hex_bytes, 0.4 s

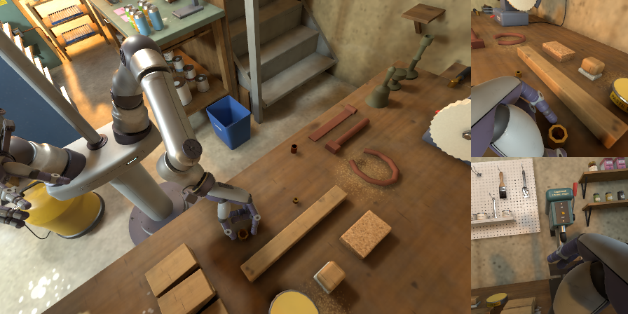R -471 392 225, 85 50 -19, 13 -54 -83, 106, tips 16 -12 136, 28 115 137, 6 116 138, -18 116 134. L -54 593 191, 13 78 -62, -95 -9 -31, 17, tips 17 -24 137, 25 -78 138, 6 -36 99, -11 -31 88. Camera 611, -10 80 59, 99 12 0

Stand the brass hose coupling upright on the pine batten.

800800800800800800000800800800800800800800800800800800800800800800800800800EE78017DD8007FA848800800800800800800800
